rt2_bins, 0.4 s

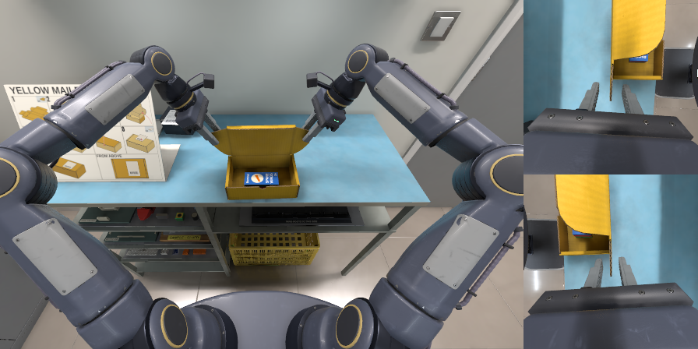R 541 -134 160, 9 42 -90, 99 7 13, 28. L 534 137 161, 11 -42 -90, -99 3 -13, 40. Base. Head 0 49. Camera 51 0 535, 66 0 -75, 0 -100 0

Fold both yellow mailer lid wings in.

0 128 128 127 128 128 128 218 128 128 127 128 128 128 190 128 128 128 128 128
